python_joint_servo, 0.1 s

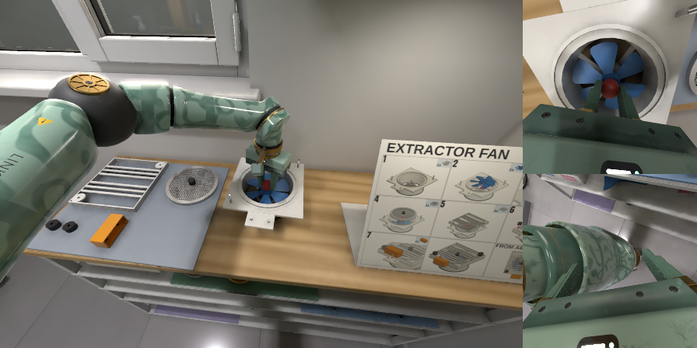R joints -46 17 6 119 -143 63 -70, 140 -221 609, 19 52 -83, 61 -73 -31, 110. L joints 111 9 -114 72 -99 84 -169, 575 43 870, 2 0 -100, 40 92 0, 28. Torso joints 248. Base. Head 7 44. Camera 187 11 1286, 71 9 -70, 13 -99 0
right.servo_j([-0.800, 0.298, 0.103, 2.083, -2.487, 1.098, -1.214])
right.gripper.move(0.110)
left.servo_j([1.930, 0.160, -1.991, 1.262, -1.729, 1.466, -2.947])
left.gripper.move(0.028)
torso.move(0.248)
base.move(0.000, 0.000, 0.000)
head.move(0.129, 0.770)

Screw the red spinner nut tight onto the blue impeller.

right.servo_j([-0.800, 0.298, 0.103, 2.082, -2.486, 1.097, -1.215])
left.servo_j([1.933, 0.152, -1.995, 1.253, -1.728, 1.476, -2.954])
left.gripper.move(0.039)
head.move(0.128, 0.771)
